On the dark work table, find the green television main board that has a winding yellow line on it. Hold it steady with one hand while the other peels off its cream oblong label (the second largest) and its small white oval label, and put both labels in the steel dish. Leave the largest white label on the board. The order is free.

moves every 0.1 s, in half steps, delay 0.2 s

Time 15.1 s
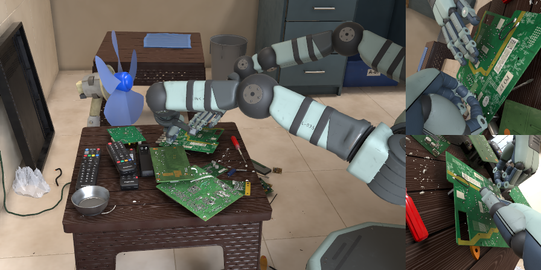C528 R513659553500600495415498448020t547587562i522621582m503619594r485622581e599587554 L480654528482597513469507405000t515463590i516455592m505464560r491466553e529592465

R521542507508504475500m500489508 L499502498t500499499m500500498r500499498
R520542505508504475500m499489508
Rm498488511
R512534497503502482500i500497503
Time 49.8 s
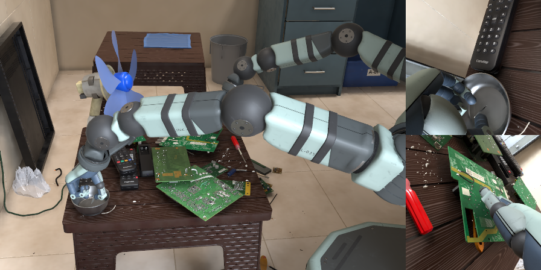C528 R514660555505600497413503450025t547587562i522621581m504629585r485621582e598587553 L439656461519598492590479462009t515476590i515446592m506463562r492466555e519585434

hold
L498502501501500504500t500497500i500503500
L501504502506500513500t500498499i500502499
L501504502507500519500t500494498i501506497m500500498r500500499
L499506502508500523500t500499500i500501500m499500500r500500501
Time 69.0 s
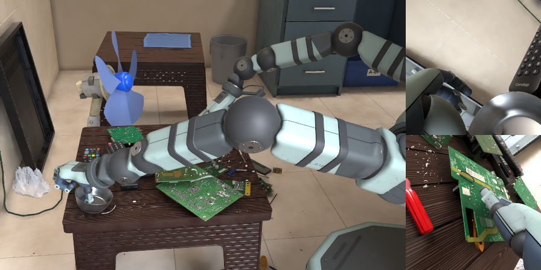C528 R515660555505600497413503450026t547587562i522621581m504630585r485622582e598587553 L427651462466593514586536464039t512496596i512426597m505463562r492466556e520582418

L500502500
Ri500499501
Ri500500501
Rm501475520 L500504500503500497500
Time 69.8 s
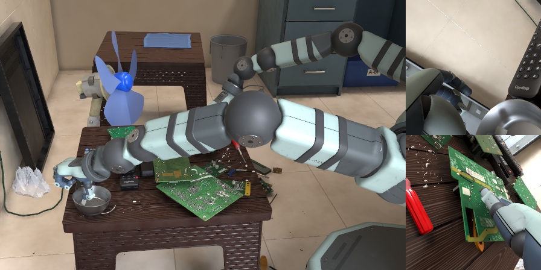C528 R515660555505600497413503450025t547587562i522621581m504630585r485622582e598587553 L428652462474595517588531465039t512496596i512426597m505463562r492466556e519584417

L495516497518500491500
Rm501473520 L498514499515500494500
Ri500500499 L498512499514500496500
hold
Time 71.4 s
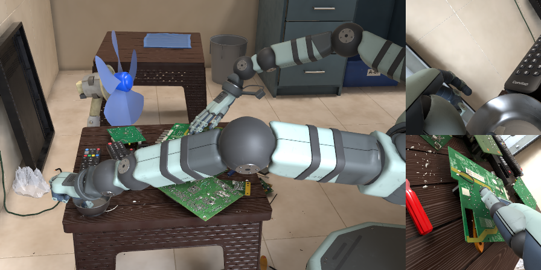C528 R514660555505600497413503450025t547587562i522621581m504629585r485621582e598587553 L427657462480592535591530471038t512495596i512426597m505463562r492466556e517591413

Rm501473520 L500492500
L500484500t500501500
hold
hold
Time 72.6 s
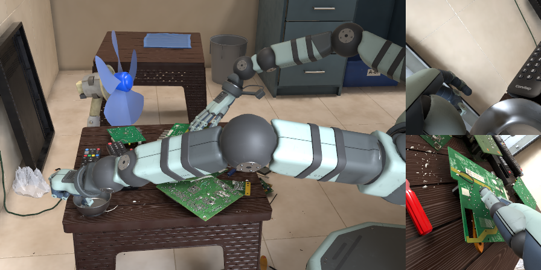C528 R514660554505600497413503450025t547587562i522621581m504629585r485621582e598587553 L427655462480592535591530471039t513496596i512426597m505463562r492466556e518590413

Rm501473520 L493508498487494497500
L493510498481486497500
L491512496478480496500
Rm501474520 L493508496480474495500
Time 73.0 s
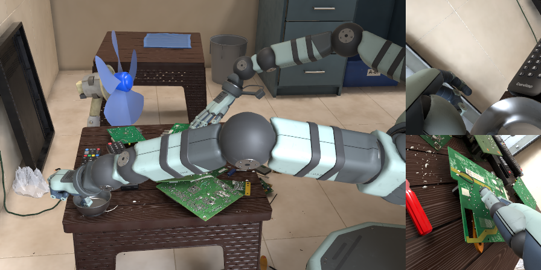C528 R514660554505600497413503450025t547587562i522621581m504629585r485621582e598587553 L426656461481594529592527472039t513496596i512426597m505463562r492466556e518589417

L494508493482470495500
L496506493483468492500
L496506493483466492500
L496506495485466492500
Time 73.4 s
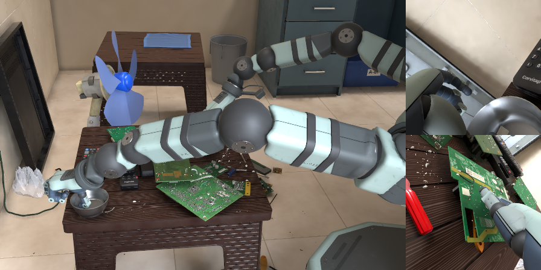C528 R514660555505600497413503450025t547587562i522621581m504629585r485621582e598587553 L425657460480597514596522485039t513496596i512426597m505463562r492466556e518587424

L498506494485466490500
L498506492484466488500
L498506494487468489500t499500500
Rm501474521 L502504499492480494500
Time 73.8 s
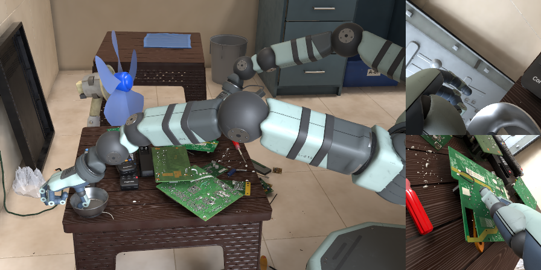C528 R514660555505600497413503450025t547587562i522621581m504629585r485621582e598587553 L424658457487599497599514510039t513496596i512426597m505463562r492466556e518593441

hold
Ri500500499
hold
Ri500499500 Lt500500501
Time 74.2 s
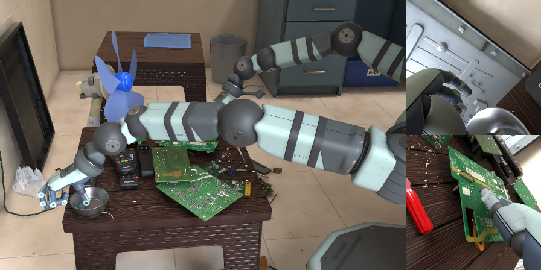C528 R515660555505600497413503450026t547587562i522621581m504630585r485622582e598587553 L424658457491599491597510521039t512496596i512426597m505463562r492466556e518598446

Ri500500501 L503502503
Ri500500501m500473521 L510502508
L513502509t501500500
hold
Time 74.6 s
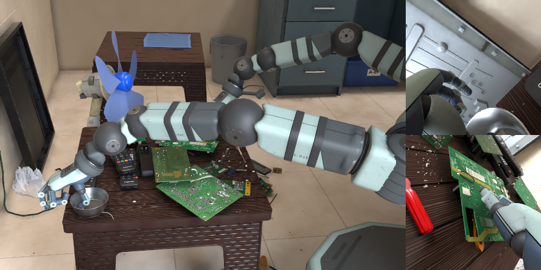C528 R515660555505600497413503450026t547587562i523621581m504630585r485622582e598587553 L425658457491599491597511521038t512495596i512426597m505463562r492466556e519596446

Ri500500499m501473520
hold
Ri500499500m501473520
Ri500500501
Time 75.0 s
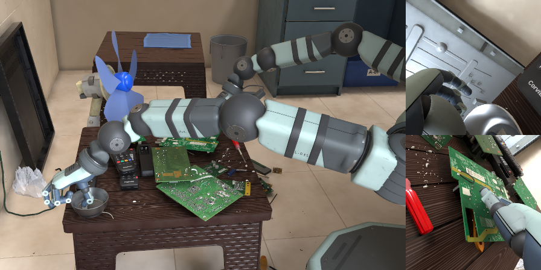C528 R514660555505600497413503450025t547587562i522621581m503629585r485621582e598587553 L426658458491599491597511521038t513495596i512426597m505463562r492466556e519595446

Rm501473520 L500500500500502500500
L501496504502512499500
L504492507504524501500
Ri500498502 L506488509504530501500
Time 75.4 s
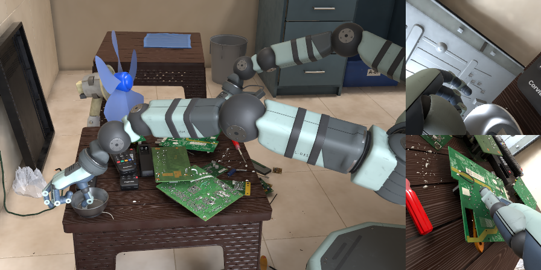C528 R514660555505600497413503450025t547587562i522621581m504629585r485621582e598587553 L426658458491599491598510519038t513495596i512426597m505463562r492466556e519593445

Rm501473520 L509488510504534501500
Ri500499501 L509488510506534500500
Ri500501498 L509490510506534500500e499482451
L509492510506534498500
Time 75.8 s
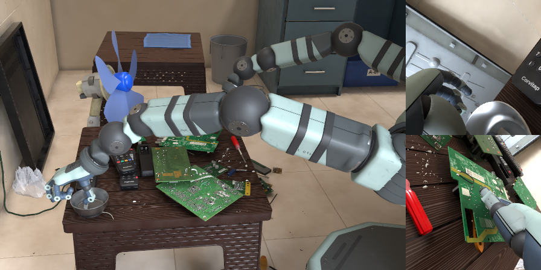C528 R514660555505600497413503450025t547587562i522620582m504629585r485621582e598587553 L427656460489599497599511498038t513495596i512426597m505463562r492466556e519585435

L509494510504536499500
L509496510502536499500
Ri500500501 L506498509502532499500
L504500505500520500500
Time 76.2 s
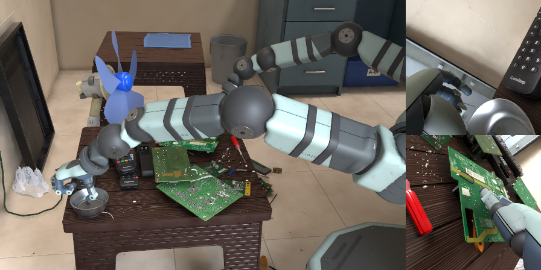C528 R514660555505600497413503450025t547587562i522621581m504629585r485621582e598587553 L429654462490599503596511473038t513495596i512426597m505463562r492466556e519584427

L500502500500508500500
Ri500499500
L500502500
Ri500499501
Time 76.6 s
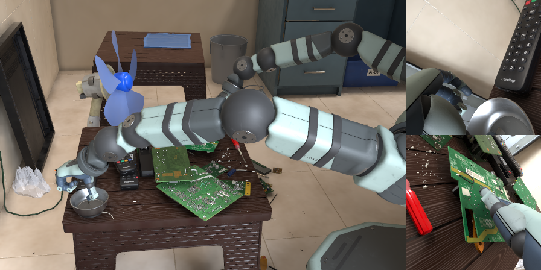C528 R514660555505600497413503450025t547587562i522621581m504629585r485621582e598587553 L430654463490599504592511462038t513495596i512426597m505463562r492466556e518584425

Ri500501500
L501498502494500510500
L501496504485500521500
L504494505480502526500
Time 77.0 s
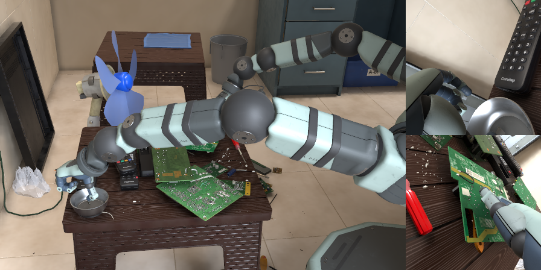C528 R514660554505600497413503450025t547587562i522621581m504629585r485621582e598587553 L430654463490599504592511462038t513495596i512426597m505463562r492466556e519583425

Ri500499500 L506494507481502528500
L506494507481504528500
L505496509481504528500
Rm501473521 L504498507482504526500
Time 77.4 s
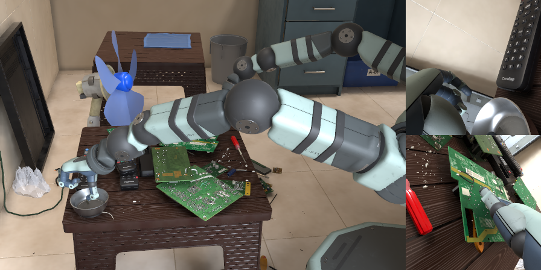C528 R514660554505600497413503450025t547587562i522620581m504629585r485621582e598587553 L430652464471595492588523458038t513495596i512426597m505463562r492466556e521579428

L504500507484504519500
L502500506491502511500
Rm501472521
Rm501473521 L499502498498500501500
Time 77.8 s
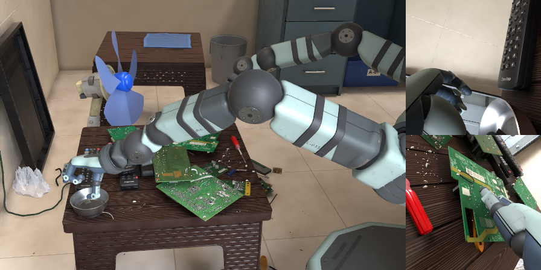C528 R514660555505600497413503450025t547587562i522620581m504630585r485621582e598587553 L430651465456588482582532452038t513495596i512426597m505463562r492466556e522577431

hold
L500502500
L499502502
Rm501473520 L496504509
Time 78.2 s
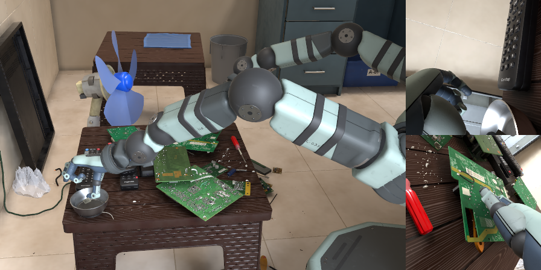C528 R514660555505600497413503450025t547587562i522620581m504630585r485621582e598587553 L430651465455587481582532452038t513495596i512426597m505463562r492466556e522577432

L493506519
L492508523
Rm501472520 L491506521
L494504514
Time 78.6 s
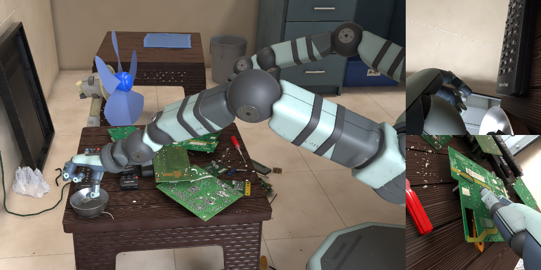C528 R514660555505600497413503450025t547587562i522620581m504629585r485621582e598587553 L429652467455587481582532452038t513495596i512426597m505463562r492466556e521578433

L496502507
hold
Rm501472521
hold
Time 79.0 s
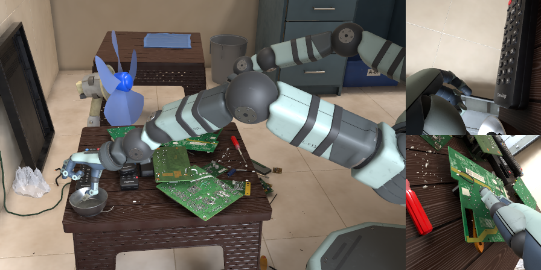C528 R514660554505600497413503450025t547587562i522620581m504629585r485621582e598587553 L428653470455587481582532452038t513495596i512426597m505463562r492466556e521580436

hold
hold
hold
L498504501
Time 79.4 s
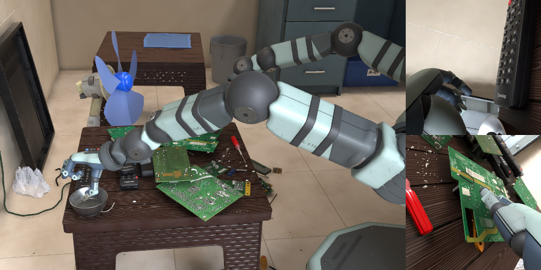C528 R514660555505600497413503450025t547587562i522620581m504629585r485621582e598587553 L428653470455587481582532452038t513495596i512426597m505463562r492466556e521580436

L498508501
L499510502
L499508502
hold
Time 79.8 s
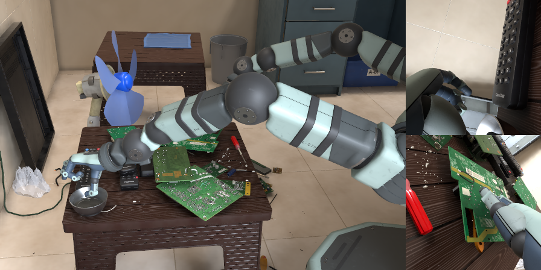C528 R514660555505600497413503450025t547587562i522620581m504629585r485621582e598587553 L428654470455587481582532452038t513495596i512426597m505463562r492466556e521581436

hold
Rm501472521 L500502500
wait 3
L501492496507498494500
L502482491514498490500
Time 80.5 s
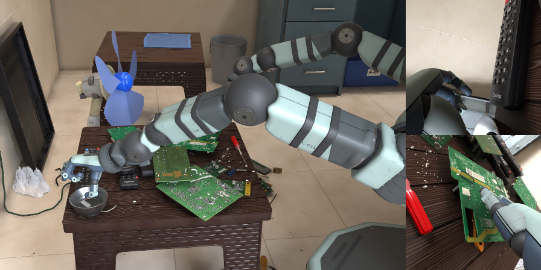C528 R514660555505600497413503450025t547587562i522620581m504629585r485621582e598587553 L428654470455587481582532452038t513495596i512426597m505463562r492466556e520581437

Rm501473521 L503472487518498483500
L502470485518496476500
L504464484519496472500
L506466490517498472500
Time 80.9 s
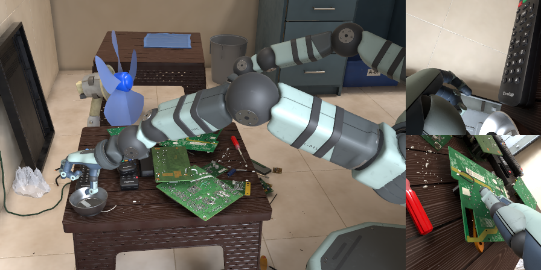C528 R514660555505600497413503450025t547587562i522620581m504629585r485621582e598587553 L428650468463592489585529456038t513495596i512426597m505463562r492466556e521579432

L505478495512498482500
Rm502472521 L502492499
hold
hold
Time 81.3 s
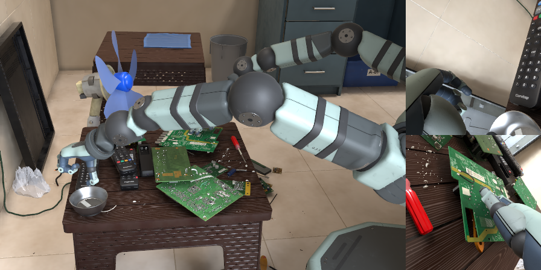C528 R514660555505600497413503450025t547587562i522620581m504630585r485621582e598587553 L430645466478598498590519461038t513495596i512426597m505463562r492466556e521577427

L509486512498500499500t500499498i500502498
L519470526497498497500t500495495i500505494
Rm501471521 L535456544495496497500t500492495i500508495
L547454560493496498500t501490496i501509497
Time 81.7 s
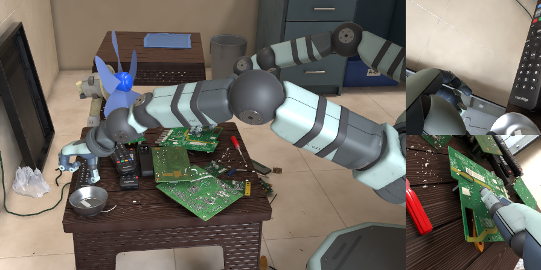C528 R514660555505600497413503450025t547587562i522620581m504629585r485621582e598587553 L432642469479598497590518461035t513494594i513428594m505463562r492466556e523575429

L557458572493496496500t501489498i501510499e526466543
L562470576493496496500t501490500i501511500
L563480578493496496500t501491500i501505500
L563486580493496496500i501505500
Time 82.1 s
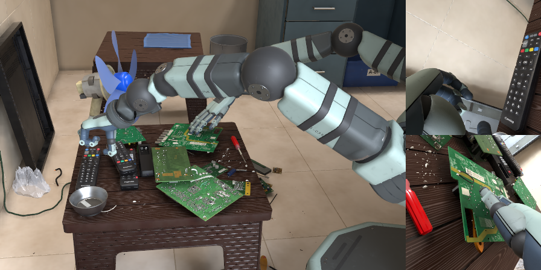C528 R514660555505600497413503450025t547587562i522620581m504629585r485621582e598587553 L443633482482598492592514463017t514481590i514440592m505463562r492466556e528567437

L563494578492496494500i501504500
L563500578492496494500t500504499i501505498m500500499r500500499
L563506580493496496500t500505500i500501500m501500500r500499500
L563510578493496496500t500501500m500500501r500499500
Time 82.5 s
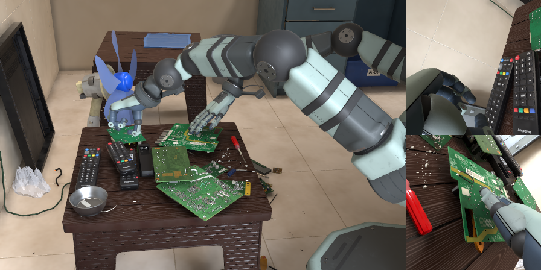C528 R514660555505600497413503450025t547587562i522620581m504629585r485621582e598587553 L456631498485598487593510465009t514476590i515446591m505463562r492466555e534564450

Rm501472521 L562518576493496496500t500497500i499500501m500500501r500500501
L562524576495496495500t500496500r500501500
L559536573495496495500t500495498i501506497m500500498r500500499
L554544570493496496500t500499500i500500499m500500499r500500499
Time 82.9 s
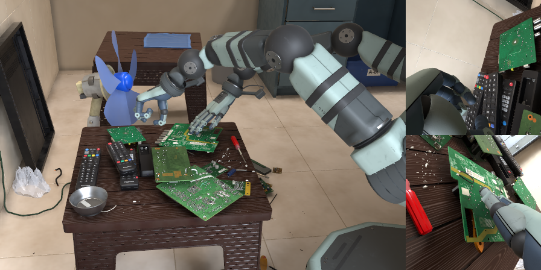C528 R514660555505600497413503450025t547587562i522620581m504629585r485621582e598587553 L468633512488598482594506467010t514477590i515446592m505463563r492466556e539566461

L548562562493496496500i500499500
L538574550493496496500t500501501m500500501r500500501
Rm500471521 L522570527495496497500i500499501
L509554512
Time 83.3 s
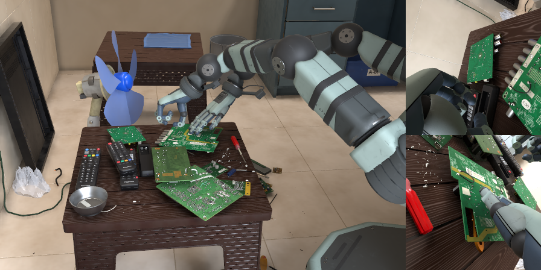C528 R514660555505600497413503450025t547587562i522620581m504630585r485621582e598587553 L480646527492597476595501470007t514475590i515447591m505463562r492466555e547578478

Rm500470521 L501530502499498498500
hold
Rm501471521
hold
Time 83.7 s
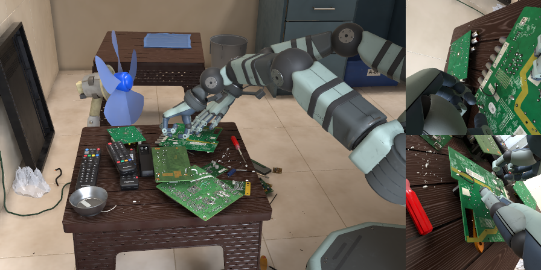C528 R514660554505600497413502450025t547587562i522620581m503629585r485621582e598587553 L482653529493597475596499472008t514475590i515446591m505463562r492466556e547584481

hold
Rm501472521
hold
L498502499
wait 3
L500512500499500496500
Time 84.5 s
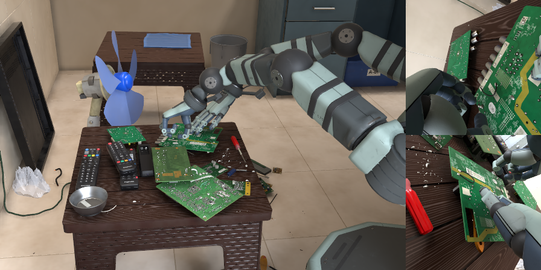C528 R514660555505600497413503450025t547587562i522620581m503629585r485621582e598587553 L481653529493597475596499472008t514475590i515446591m505463562r492466556e547584481

L500522500498500494500
L500524500
Rm501471521 L500520500
L500516500
L500514500
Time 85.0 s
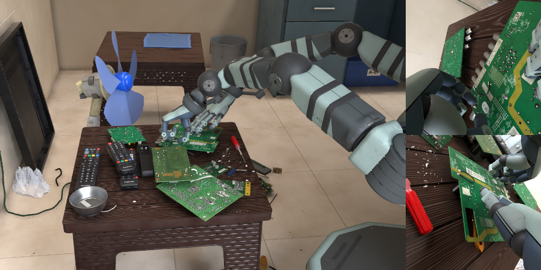C528 R514660555505600497413503450025t547587562i522620581m503629585r485621582e598587553 L482657529496597474596497472008t514475590i515446591m505463562r492466556e546587482

L502512499
Rm502472521
hold
hold
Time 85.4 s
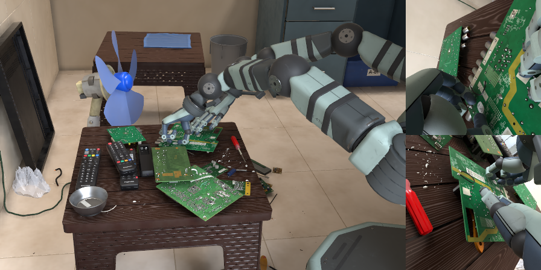C528 R514660554505600497413503450025t547587562i522620581m503629585r485621582e598587553 L481658529495597475596497472007t514475590i515447591m505463562r492466556e546587482

L500512500498500494500t501500501
L500514500497500490500i499499501
L502514499
Ri500499501 Lt501500502
Li499499502
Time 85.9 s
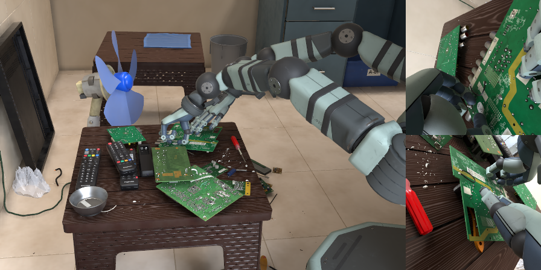C528 R514660555505600497413503450025t547587562i522620581m503630585r485622582e598588553 L481658529499597474596494472007t514475590i515447591m505463562r492466556e546589482

hold
Lt501500501i500500501
Ri500500501 Lt501496500i501504500
Rm502471521
Li500504500
Ri500500501 Lt500503501i500504501
